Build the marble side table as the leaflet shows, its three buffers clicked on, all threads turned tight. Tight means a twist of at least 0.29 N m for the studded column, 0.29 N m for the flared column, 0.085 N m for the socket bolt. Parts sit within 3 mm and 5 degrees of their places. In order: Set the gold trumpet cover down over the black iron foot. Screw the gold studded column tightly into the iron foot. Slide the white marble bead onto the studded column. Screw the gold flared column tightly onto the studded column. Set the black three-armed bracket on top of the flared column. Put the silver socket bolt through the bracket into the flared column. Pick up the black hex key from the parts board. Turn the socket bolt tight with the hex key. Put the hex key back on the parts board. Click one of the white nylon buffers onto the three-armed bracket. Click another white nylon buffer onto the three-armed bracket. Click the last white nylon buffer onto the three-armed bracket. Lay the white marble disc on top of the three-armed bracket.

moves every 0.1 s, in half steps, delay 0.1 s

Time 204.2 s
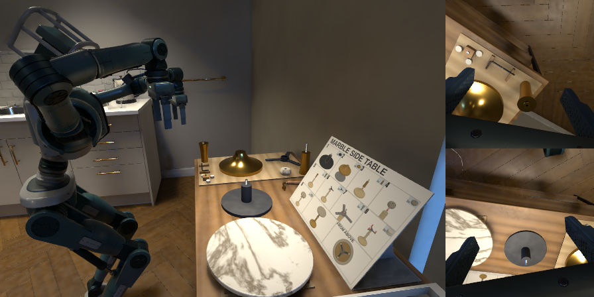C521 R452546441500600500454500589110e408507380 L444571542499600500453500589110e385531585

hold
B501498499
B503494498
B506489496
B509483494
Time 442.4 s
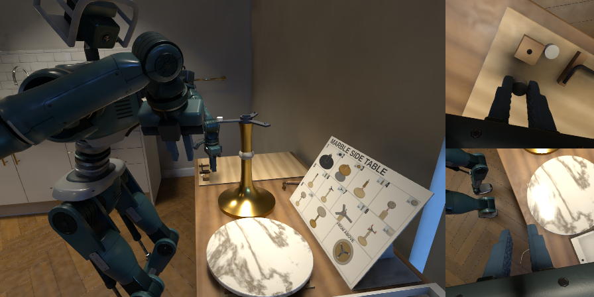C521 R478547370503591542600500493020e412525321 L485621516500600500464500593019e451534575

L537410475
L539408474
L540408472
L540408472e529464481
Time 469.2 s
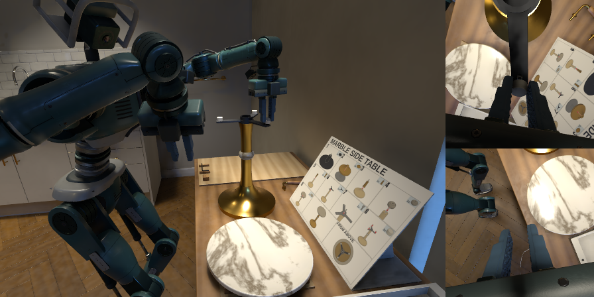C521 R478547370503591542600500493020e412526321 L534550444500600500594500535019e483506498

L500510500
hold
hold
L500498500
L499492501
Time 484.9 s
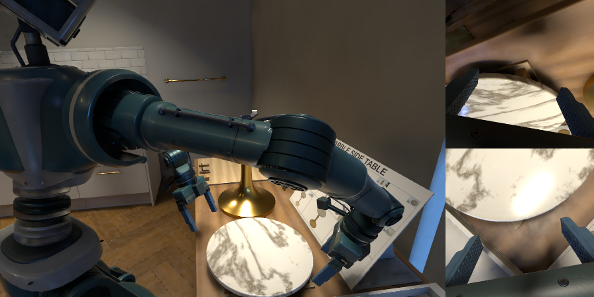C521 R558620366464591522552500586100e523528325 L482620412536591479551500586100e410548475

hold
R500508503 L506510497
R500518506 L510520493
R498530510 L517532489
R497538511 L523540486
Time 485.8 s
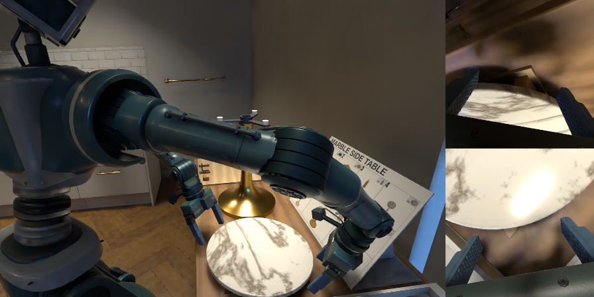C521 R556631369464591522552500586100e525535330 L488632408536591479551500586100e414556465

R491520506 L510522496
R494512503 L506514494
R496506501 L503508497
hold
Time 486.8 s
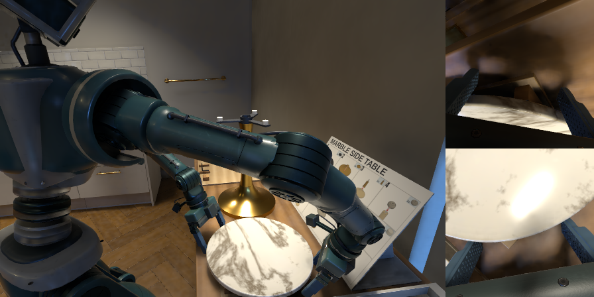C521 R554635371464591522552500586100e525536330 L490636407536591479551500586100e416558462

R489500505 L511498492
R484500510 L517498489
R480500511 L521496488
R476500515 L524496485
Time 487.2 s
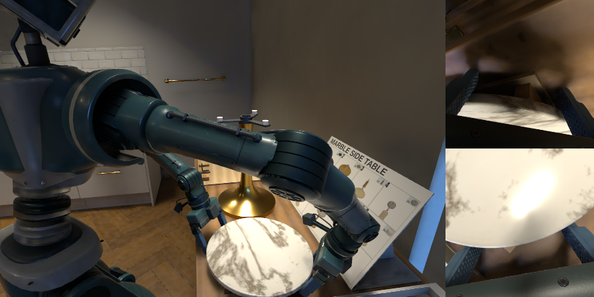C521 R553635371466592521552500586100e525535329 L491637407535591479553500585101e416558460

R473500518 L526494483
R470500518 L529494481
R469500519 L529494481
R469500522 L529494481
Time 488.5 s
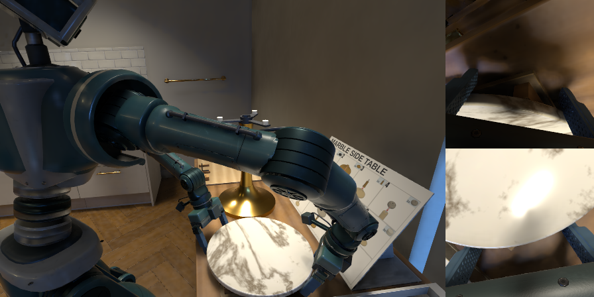C521 R553632370468592520552499585101e524531327 L492636407532592479554500584102e417557460

R464436521 L527416476
R466426522 L530404476
R467418521 L530398476
R466414519 L529394475
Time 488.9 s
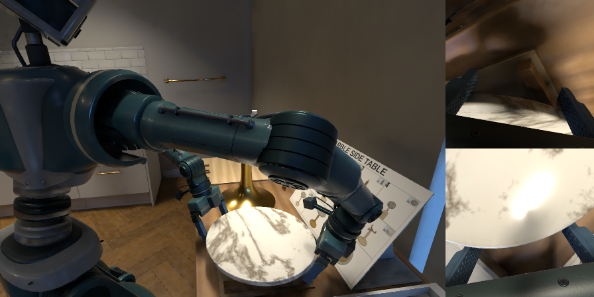C521 R554618370468593520552499585101e521524321 L492622406532592479554500584102e418550464

R466410519 L527390476
R467410521 L527390476
R469410519 L527390476
R469408519 L526390475
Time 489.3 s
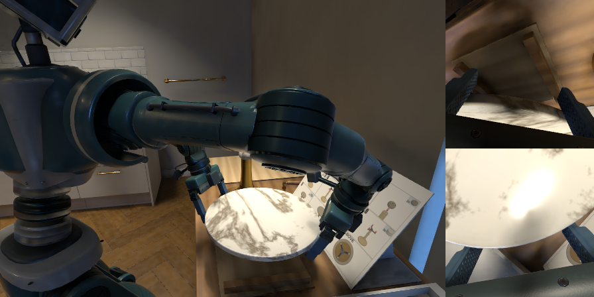C521 R554599369467592520552500585101e517516316 L492603406532592479554500584102e419541467

R470408518 L524392476
R470410518 L523394478
R470410518 L524394479
R471406517504500507500 L523392481
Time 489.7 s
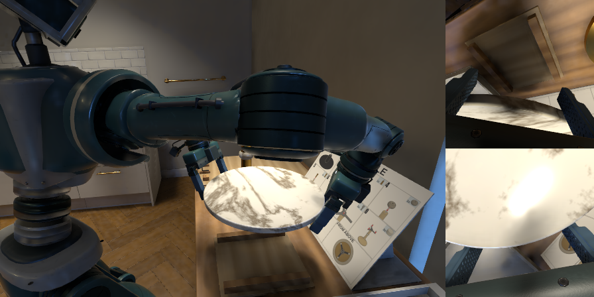C521 R554583368467592520552500586101e514513313 L493586405532592479554500584102e420535468

R471406517 L522394479
R476406518 L523396481
R478410524 L524400485
R484420532 L530408496
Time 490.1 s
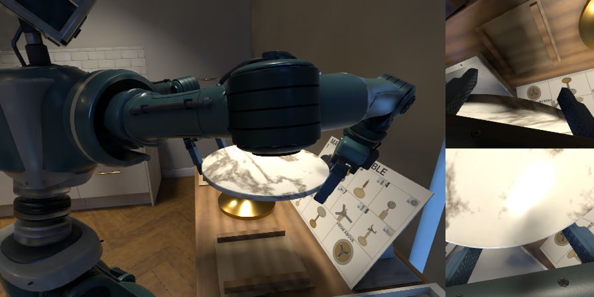C521 R554562368467592520552500586101e513511312 L493564404532592479554500584102e422524467

R489426541503502506500 L534420506
R498436552 L541432519
R503446564 L545440529
R499464557 L543452530
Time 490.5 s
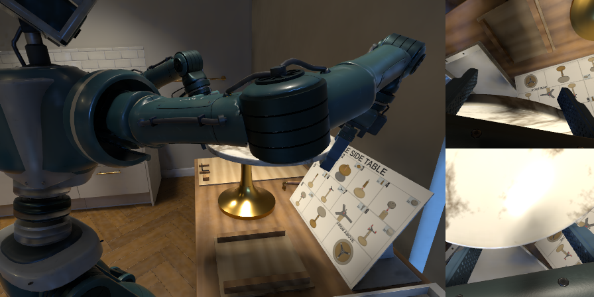C521 R557548374466592520551501586101e520518320 L497550410532592479554501584102e422518466

R488480537 L539458523
L531470506
hold
L520486489
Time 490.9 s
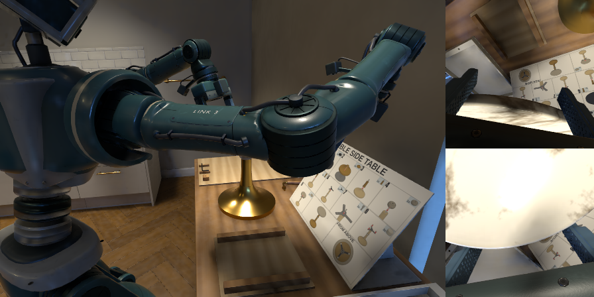C521 R560546378466592521554501584101e522521323 L501545416532592478556500583102e422517466

hold
R476488515
hold
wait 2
R476488512e496490496
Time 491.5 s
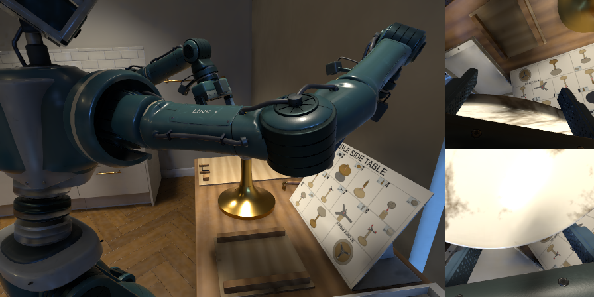C521 R560546378466592521554501584101e522521324 L501545416532592478556500583102e422517466

hold
R474490511e497494497
L517488489
Re487450490 Le504494487
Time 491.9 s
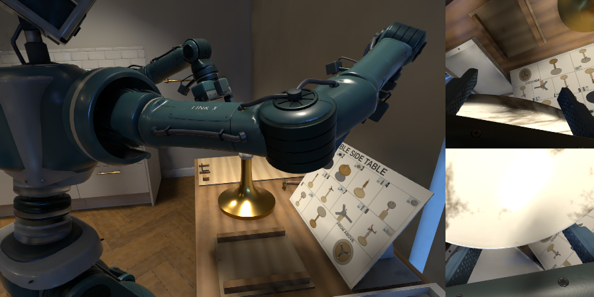C521 R560546378466592521554501584101e522520323 L501545416532592478556500583103e422516466

R476488512e483428488
R476486515504494504500e485420496
R476484518e484422501
R476484515e484436504
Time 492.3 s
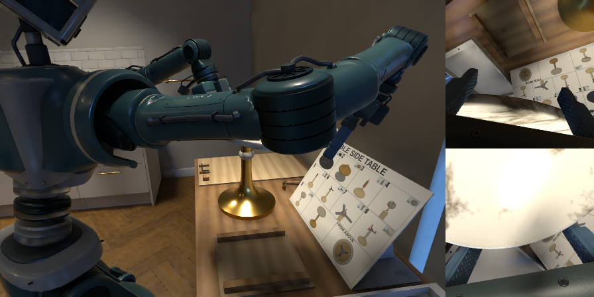C521 R560547377466592521554501584101e520511321 L501545415532592478556500583102e422517466

Re487452504
R477482517 L520484495
R478480527 L520484503
R481480538 L521482516
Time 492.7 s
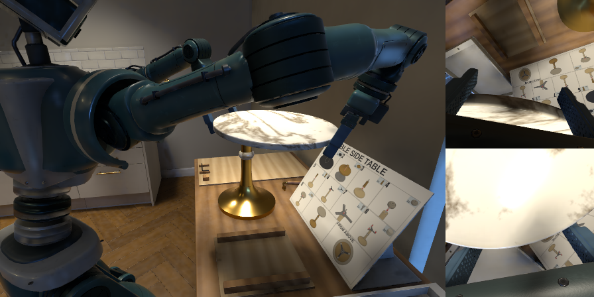C521 R560546379466592521554501584101e518500323 L501545416533592478556500583102e422517466

R484478546e509484527 L525480526
R488474556e511472540 L526480536
R490474565504496504500 L528480543
R492476569 L528482549497490494500
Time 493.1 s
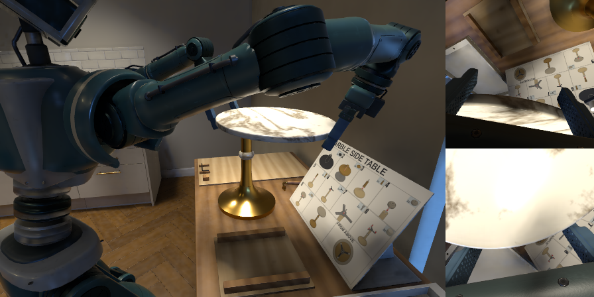C521 R562544388466592520554501584101e521496332 L503544425533592478556500583102e420516468

R495478572 L529486550
R496478573 L527486551
R496478573 L526486550
R496476573 L526486550497492494500
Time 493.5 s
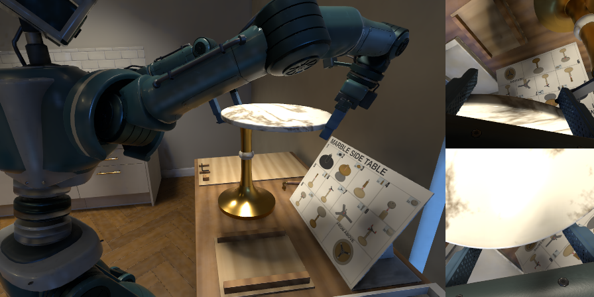C521 R565543401465592520554502584101e524491346 L507543438533592478556500583102e419517469

R497476572 L526486550
R499478574 L523484550
R497478572506496500500 L522484546
R495478564 L519484540497494497500
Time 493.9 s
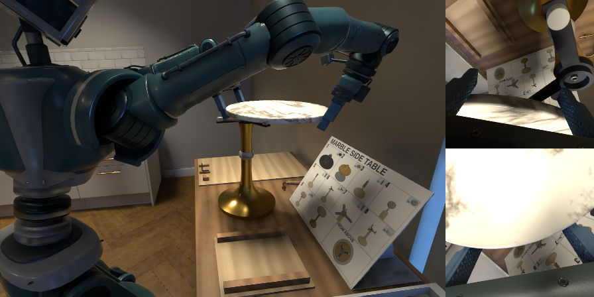C521 R568542415464591520553502585102e525491362 L510544451534592478556500583102e420516469

R494478554 L517484529
R492478541 L514484514
R490480532 L513484504
hold
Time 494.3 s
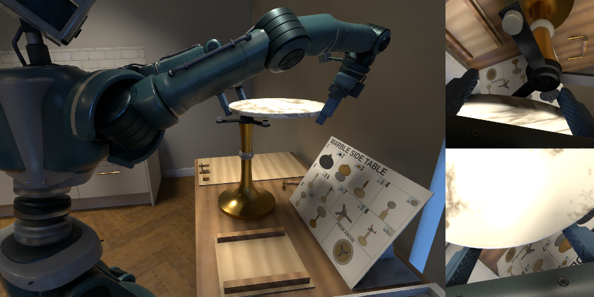C521 R570542424465592519553502585102e526493371 L512544460534592478555500583102e421514466

hold
L507482487
R479482518 L503484492
R471482525 L499484499
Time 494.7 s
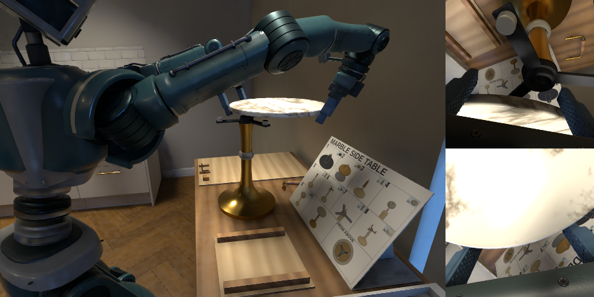C521 R570542424465592520553502585102e526493372 L512544460534592478556499583102e421514467

R460482536 L490484507
R453482546 L483484514e480498525
R444482554 L474486522e470500535
R440480561 L470484529
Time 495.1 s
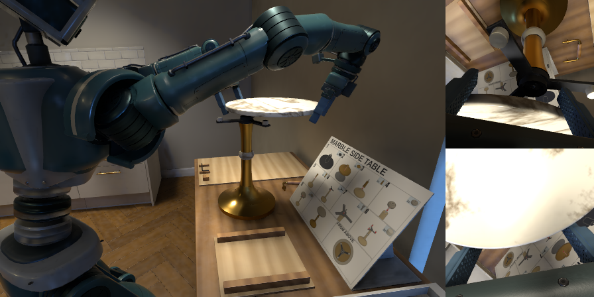C521 R565542430465592519553502585102e524491372 L508544466533592479555499583102e416515474

R435480563 L467484532
R437482561 L467484532
R441486557 L471488528
R445490553 L476492524
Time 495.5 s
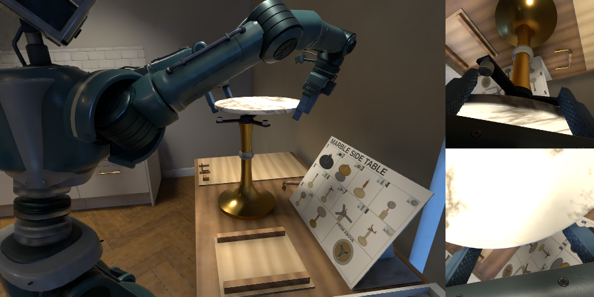C521 R556543440465592519553502585102e522488375 L498544476534592478555499583102e407518482

R451494544 L481496515
R458498538 L489500508496496496500
R464500529 L496502501
R470500524 L500500494
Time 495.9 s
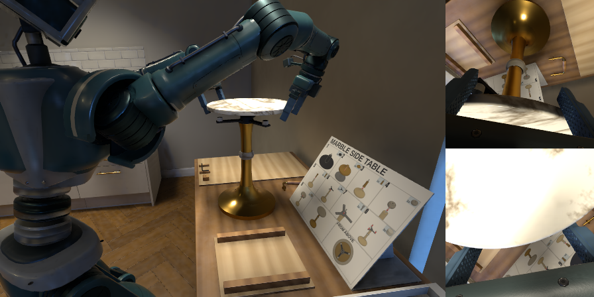C521 R550546447465592519553503585102e522487377 L492548483534592478555499583102e402522486

R474494519 L504496490
R477490517 L507492487
L509486486
hold
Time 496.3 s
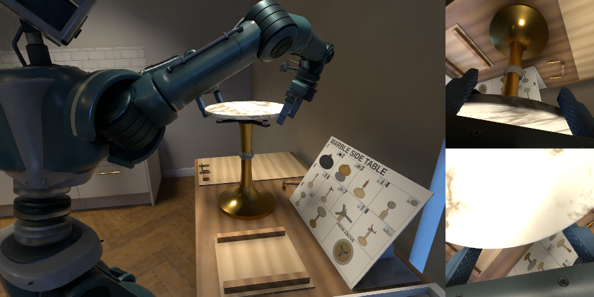C521 R549548448465592519553503585102e522488378 L491550484534592478555499583102e401523487

hold
R480484511 L510486485
R480490511 L510490485
R481492512 L512494483
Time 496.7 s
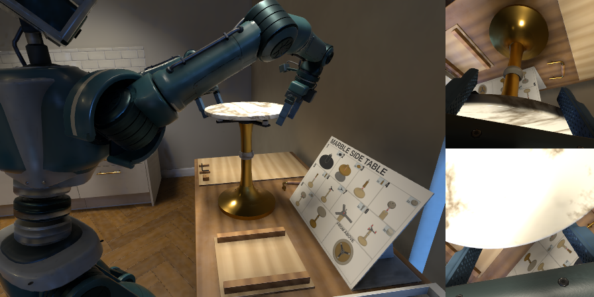C521 R548549448465592519553503585102e522488377 L491551484534592478555499583102e401524487

R481494512 L512494483
R480492511 L512492483
R480490511 L510490485
hold
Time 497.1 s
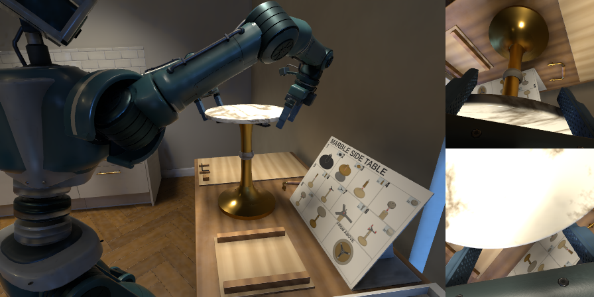C521 R548552448465592519553503585102e522489377 L491554484534592478555499583102e400525488

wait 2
R481486512 L513486485
R481488512 L513490485e506490497
R481492512 L513494485e506492497
R480496511 L512496486
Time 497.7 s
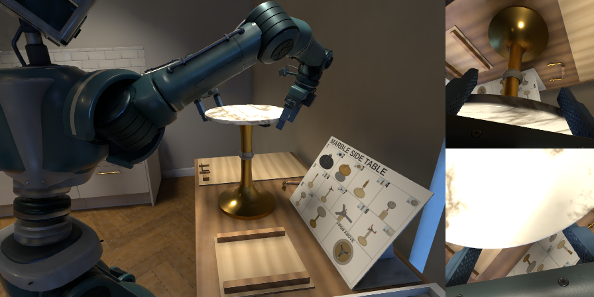C521 R549552448465592520553501585102e523489377 L491554484534592479555499583101e400525488

R480498511 L512498486
R480496511 L512498486
hold
R480496511
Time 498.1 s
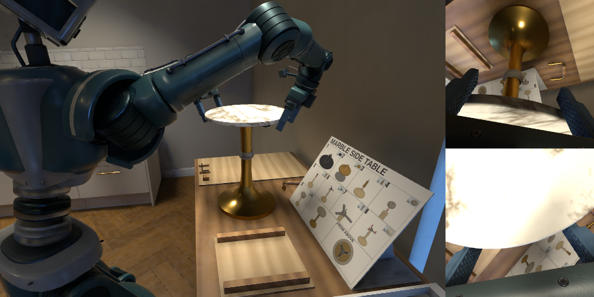C521 R549553448466591521552500585102e523489376 L491555483535591478555499583101e400525488

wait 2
R481496510 L510496490
R484496507 L506496492
R490496504 L500496494
R496496501 L494496500
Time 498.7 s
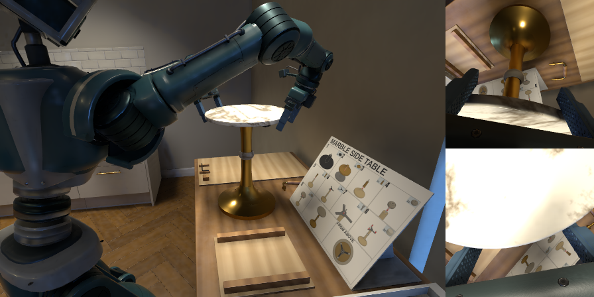C521 R549553448465591522552500585102e523490376 L491555483535591477555500583100e399525488

R500494497 L491496503
R506492494 L487494507
R511480492 L486484508
R516470490 L484472510
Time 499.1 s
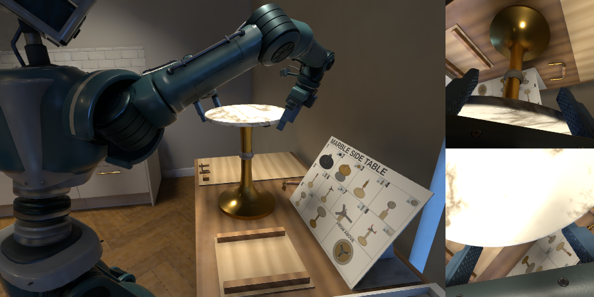C521 R549551448464591521552501586100e523490377 L489554484536591477554500584100e397525490

R519462488 L483462511
R519458485 L479456510
R513456476 L470454501
R506456466 L466456491
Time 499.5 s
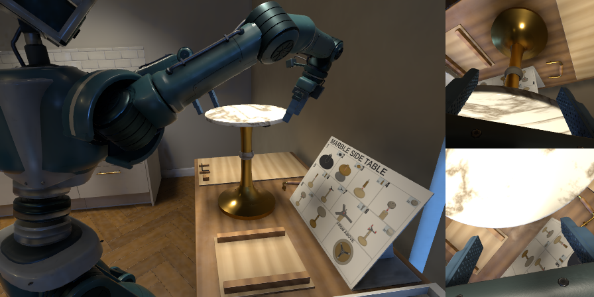C521 R553543444464591522552500586100e522488376 L484545486536591477554500584100e394521491

R498460455 L459460478
R491464448 L455460468
R488470456 L464468471
R493480470 L475480480
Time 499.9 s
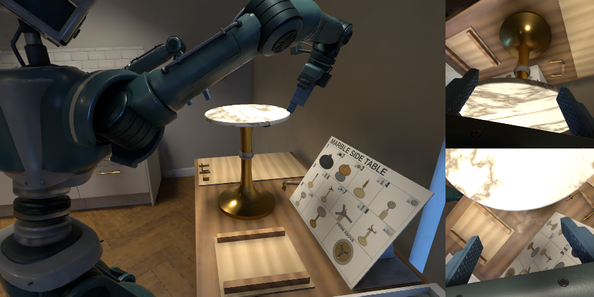C521 R553534434464591522552500586100e521484365 L475536481536591478554499584100e388519494

R497492486 L489490491
hold
L500500500
hold
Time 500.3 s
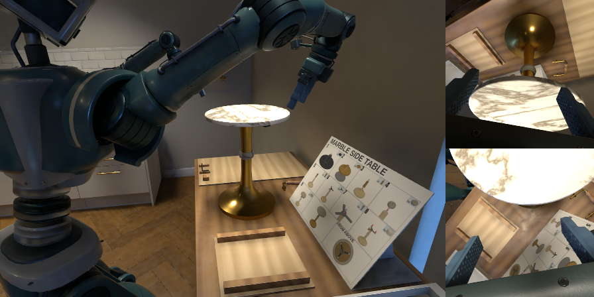C521 R552532431464591522552500586100e521484363 L473534479536591477554500584100e387519494

hold
hold
hold
hold
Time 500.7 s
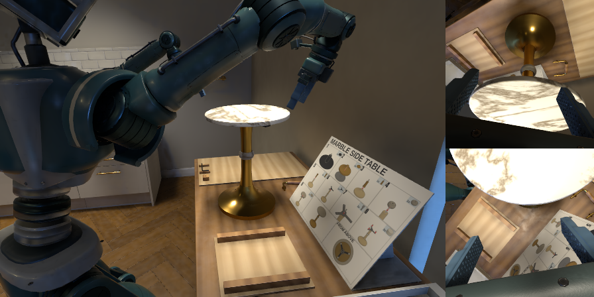C521 R552532431464591521552500586100e521484363 L473534479536591477554500584100e387519494

hold
hold
hold
hold
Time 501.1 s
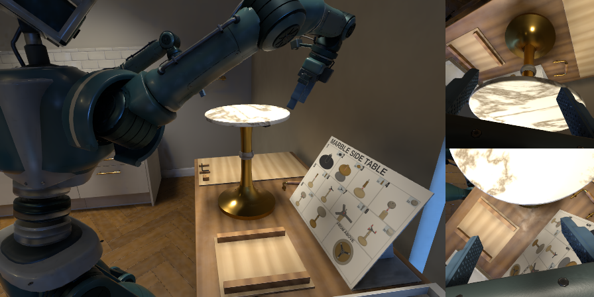C521 R552532431464591521552500586100e521484363 L473534479536591477554500584100e387519494

done
